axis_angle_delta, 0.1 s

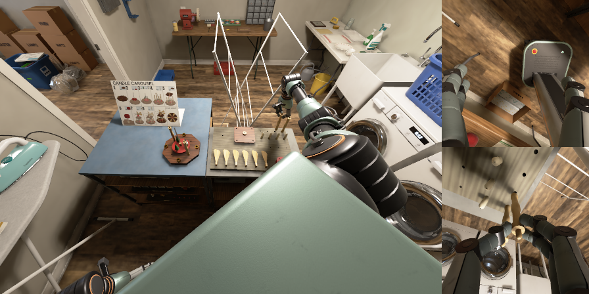R 413 -748 974, -3 -20 -98, 98 -17 0, 8, tips 0 -12 145, 12 13 146, -12 13 147. L 225 255 924, 0 4 -100, -3 -100 -4, 126, tips 0 75 145, 12 -74 147, -12 -74 147. Base. Camera 109 -46 1597, 45 -35 -82, -61 -79 0

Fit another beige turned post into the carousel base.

right position: 0.5 0.7 1.4; rotation: 0.07 0.27 0.96 2.2; gripper: 0.0; thumb: 0.0 0.6 -0.2; index: 0.0 -0.3 -0.1; middle: 0.0 -0.5 -0.2
left position: 0.0 0.0 0.0; rotation: -1.00 0.07 0.01 0.1
base: 0.0 0.0 0.0
